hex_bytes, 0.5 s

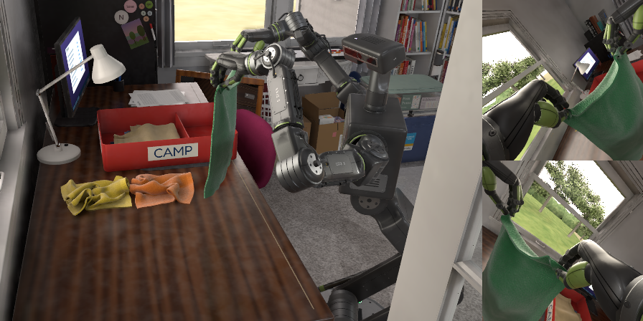R 16 453 1597, -50 85 -16, -81 -53 -26, 1, tips 18 43 122, 21 59 126, 4 58 125, -13 52 122, -28 54 110. L -31 453 1370, -41 85 34, 66 53 -54, 0, tips 14 -42 123, 21 -57 126, 4 -56 126, -12 -50 122, -28 -52 110. Base. Camera 956, 2 45 89, 100 -5 0

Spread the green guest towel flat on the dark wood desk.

800800800800800800FFF800800800800800800800800800800800800800800800800800800800800800FFF800800800800800800800800800800800800800800800800800800
